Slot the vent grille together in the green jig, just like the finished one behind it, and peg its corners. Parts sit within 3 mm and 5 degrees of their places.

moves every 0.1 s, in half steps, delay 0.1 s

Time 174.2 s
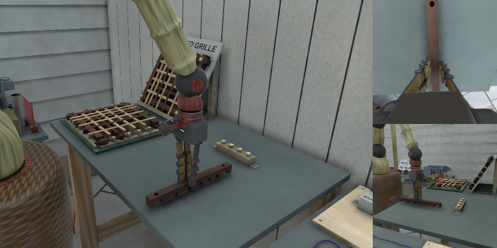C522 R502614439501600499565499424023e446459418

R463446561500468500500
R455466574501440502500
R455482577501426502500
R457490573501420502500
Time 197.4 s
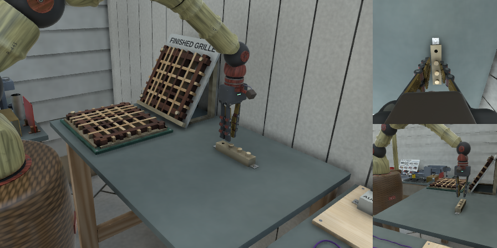C522 R541611499501600500577500564026e466487449

R502510496
hold
hold
hold
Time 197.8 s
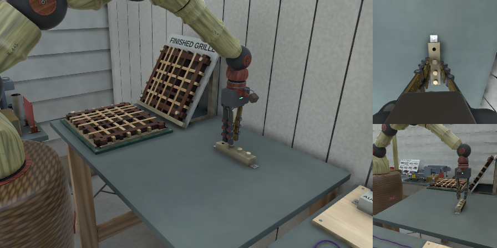C522 R542613499501600500577499564026e466488449

R498512497
R498524497
R498524497
R500510500
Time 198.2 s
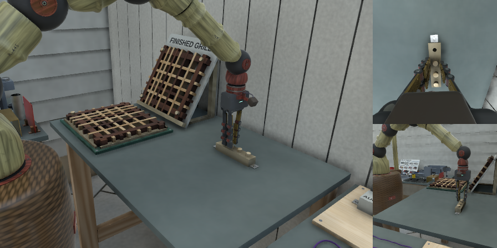C522 R542617498501600500577499564026e467490449

R499502498
hold
hold
R498496497500500500474
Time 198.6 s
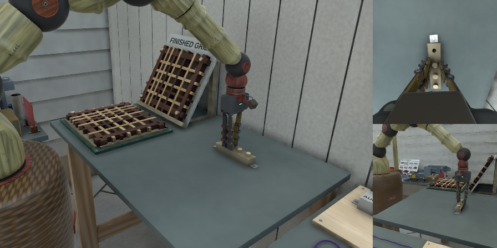C522 R542618499501600500577499564026e468491450

R499496498
hold
hold
hold
hold
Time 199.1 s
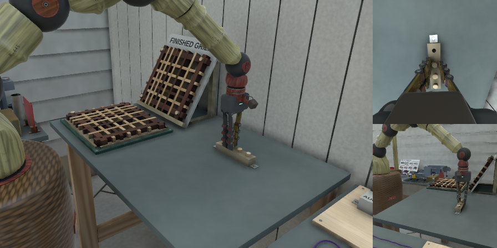C522 R542618499501600500577499564017e468491450

hold
hold
hold
hold
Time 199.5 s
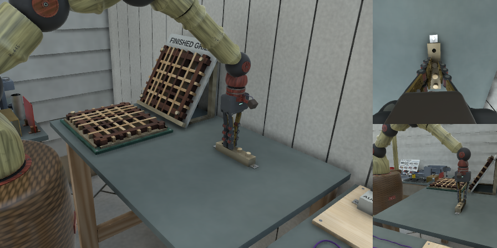C522 R542618499501600500577499564016e468491450

hold
hold
R498482497
R498466497
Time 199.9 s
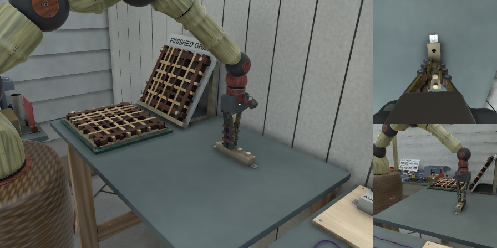C522 R542618499501600500577499564015e467490449

R500446497
R494438499
R479436515
R459442532
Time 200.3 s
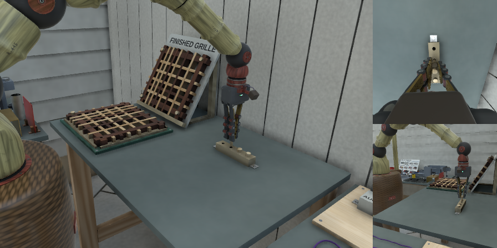C522 R541607499502600500577499564015e464483448

R439460552
R424476565
R417488570
R420492570
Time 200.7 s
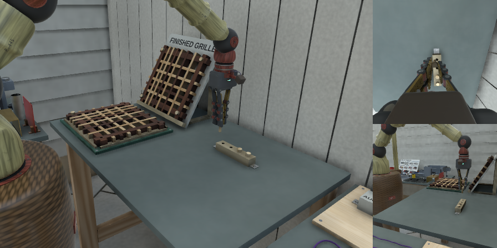C522 R527600511502600499577499564015e455478454

R419496568
R419496568
R417496570
R418496571
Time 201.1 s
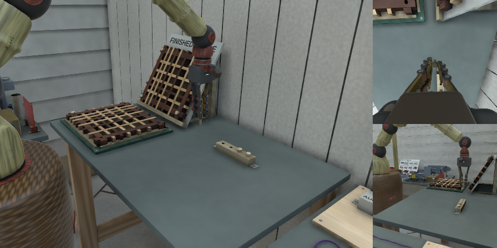C522 R510600527502600499577499564015e446477461

R418496571
R419496568
R419496568
R419496568
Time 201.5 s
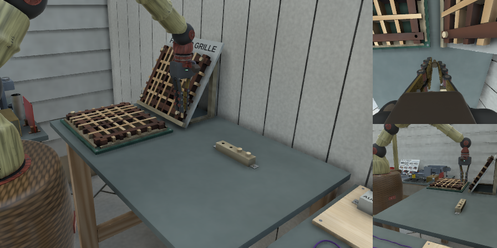C522 R491600545502600499577499564015e438479469

R418494571
R417496570
R417498570
R419496568
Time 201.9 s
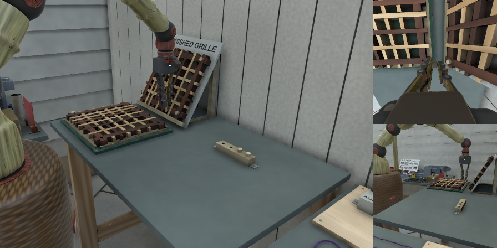C522 R475600559502600499577499563015e429482477

R419496568
R419494568
R417496570
R417496570
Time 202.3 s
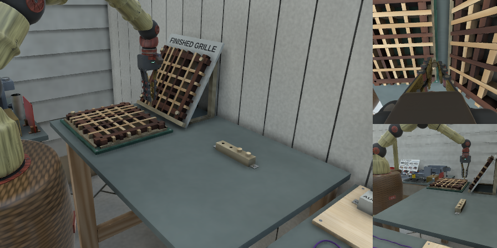C522 R458600574502600499577499564015e421488486

R419498568
R419498568
R420502567
R424508565
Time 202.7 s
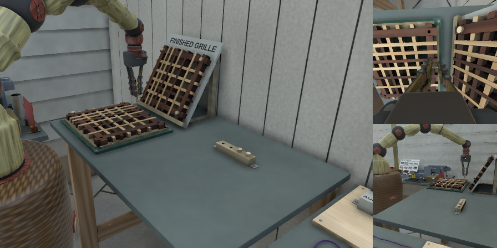C522 R440600590502600499577499563015e413498495

R437516553
R451522538
R470522519
R486518505
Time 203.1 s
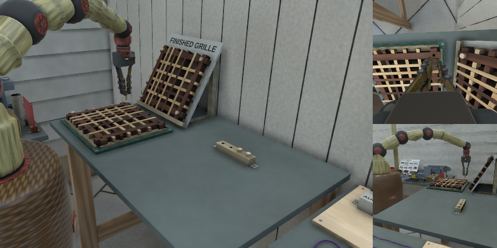C522 R428605602502600500577499563015e407510501

R496508498
R499502496
hold
hold
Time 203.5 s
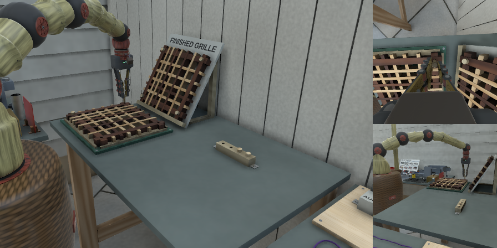C522 R427607602501600500577499563015e407511501

R499498496
R499502496
R499504496
R499506496
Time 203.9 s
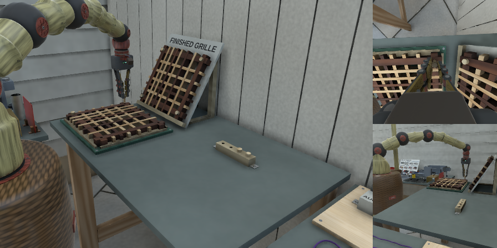C522 R427608602501600500577499563015e408511501

R498508497
R498510497
R498516497
R498520497
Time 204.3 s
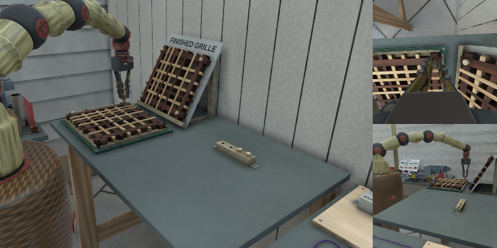C522 R427610602502600500577499563015e408513502

hold
R498512494
hold
hold
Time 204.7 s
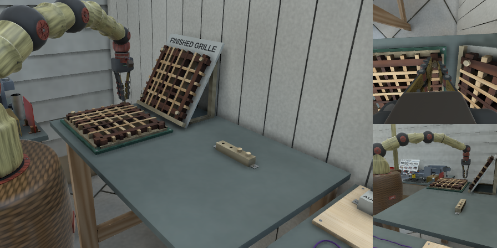C522 R427610602502600500577499563015e408514502

R498496497
hold
hold
hold
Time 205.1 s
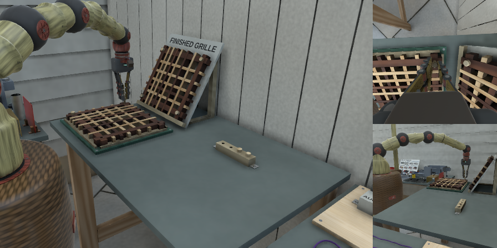C522 R427610603501600500577499563015e408514502

R498494494500500500500
hold
hold
hold
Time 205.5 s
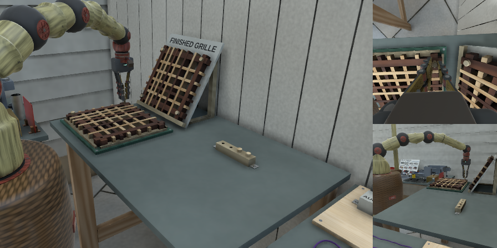C522 R427610602501600499577499563015e408513502

hold
R498494494500500500510
hold
hold
hold
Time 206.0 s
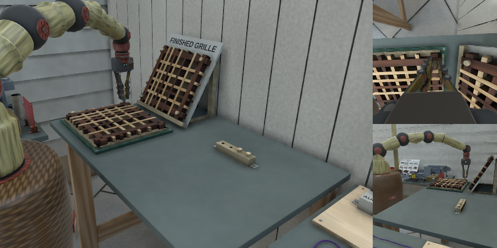C522 R427610602502600499577499563015e408513502

hold
hold
hold
hold
